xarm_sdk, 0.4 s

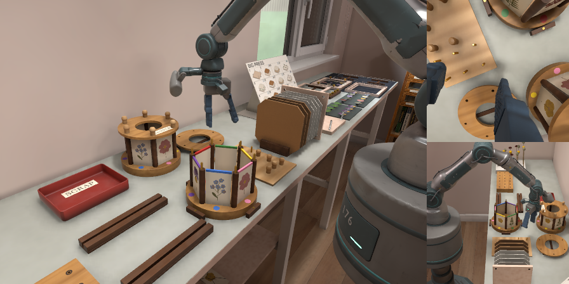R 477 -399 148, -1 1 -100, 99 13 0, 72. Base. Camera 530 488 496, -6 -90 -43, -100 6 2
arm.set_servo_cartesian([477.0, -399.2, 147.7, -179.7, -0.7, 97.5])
arm.set_gripper_position(684)
base.move(0.0, 0.0, 0.0)

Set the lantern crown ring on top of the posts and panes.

arm.set_servo_cartesian([477.4, -490.5, 106.0, -179.8, 0.0, 76.4])
